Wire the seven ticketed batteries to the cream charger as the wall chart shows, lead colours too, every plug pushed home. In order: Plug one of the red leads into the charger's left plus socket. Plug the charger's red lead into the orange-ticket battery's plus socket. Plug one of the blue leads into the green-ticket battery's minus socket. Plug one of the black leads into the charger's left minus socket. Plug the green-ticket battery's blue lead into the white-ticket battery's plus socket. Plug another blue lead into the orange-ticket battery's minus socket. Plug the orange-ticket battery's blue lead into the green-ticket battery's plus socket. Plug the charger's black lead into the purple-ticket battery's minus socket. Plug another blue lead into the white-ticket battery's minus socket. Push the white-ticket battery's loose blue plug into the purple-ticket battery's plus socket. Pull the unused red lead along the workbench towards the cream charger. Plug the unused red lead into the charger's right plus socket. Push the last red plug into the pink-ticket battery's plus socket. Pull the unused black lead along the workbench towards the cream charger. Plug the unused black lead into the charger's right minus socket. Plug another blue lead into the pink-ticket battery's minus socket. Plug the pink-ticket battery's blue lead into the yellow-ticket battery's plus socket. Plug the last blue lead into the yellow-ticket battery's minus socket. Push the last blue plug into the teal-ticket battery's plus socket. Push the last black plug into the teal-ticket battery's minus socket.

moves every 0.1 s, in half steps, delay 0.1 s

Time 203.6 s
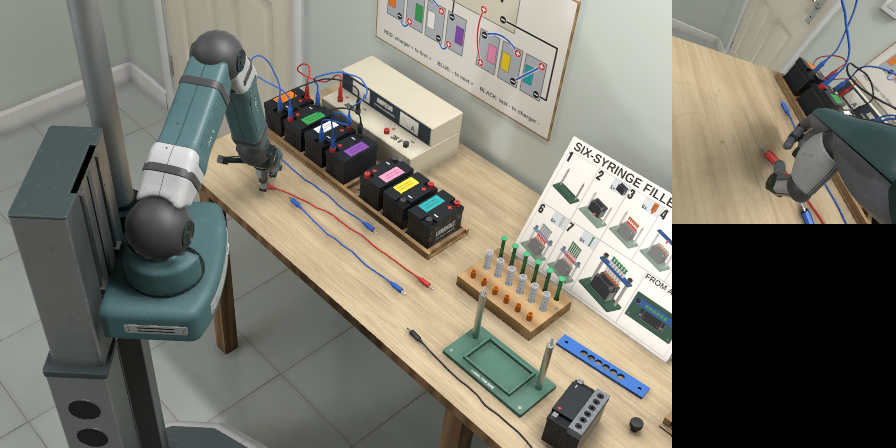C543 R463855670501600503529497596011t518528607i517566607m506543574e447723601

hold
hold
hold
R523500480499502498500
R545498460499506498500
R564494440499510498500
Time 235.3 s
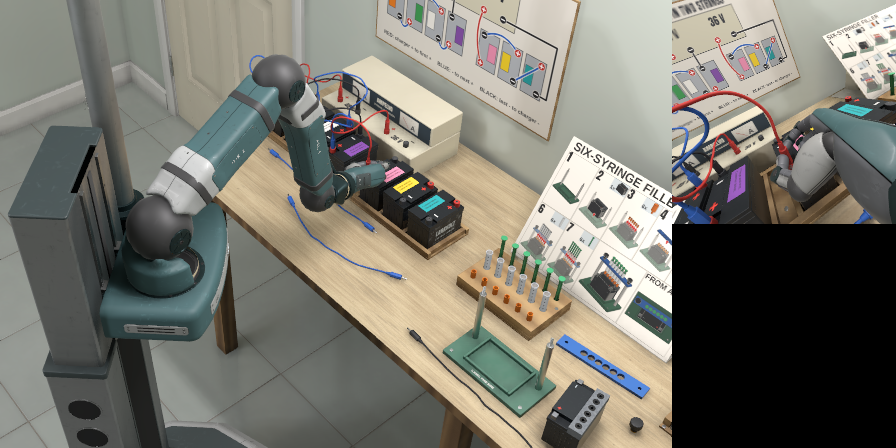C543 R522831660502542591600498499000t518537605i520556608m507545563e475728588

hold
hold
R505506491501498493500
R504510489500496487500
R504516489500496487500
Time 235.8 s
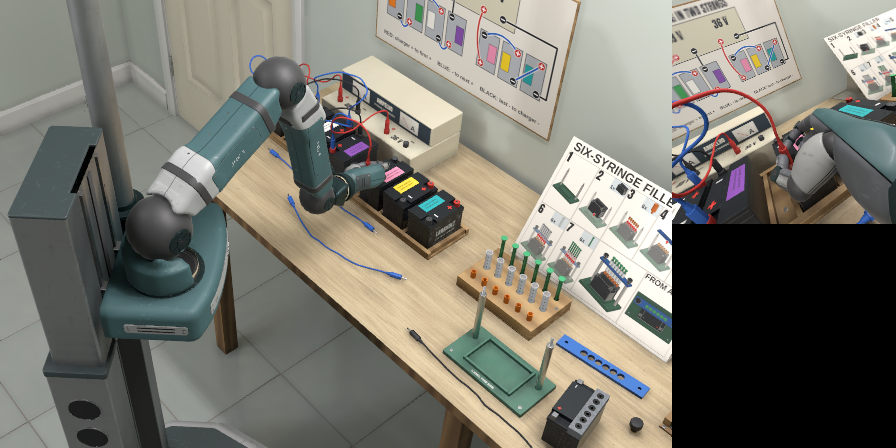C543 R522832660503542591600494500000t518537605i520557608m507545562e476729589

R504518489501496488500
R504518489500498491500
R504522489501498493500
R504528489500498496500
R504526489498498496500
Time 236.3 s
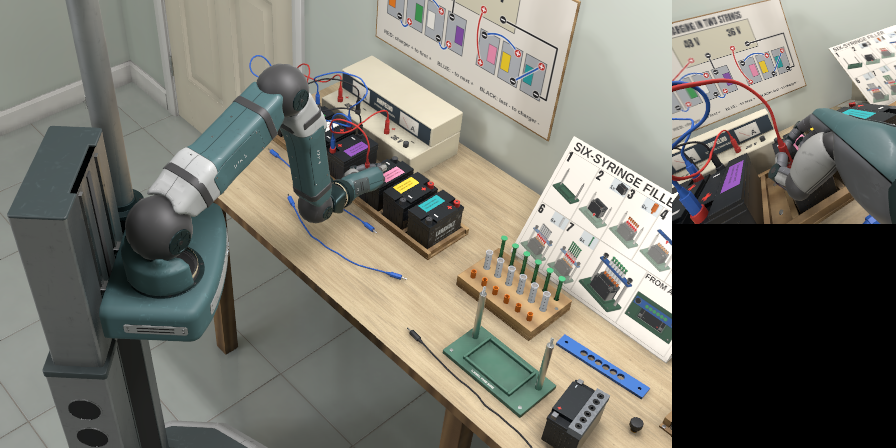C543 R522834660505541591599484502000t521538603i520557608m507545563e477734590

R505522488t500513495
hold
R504518489501500502500t498513494
hold
hold
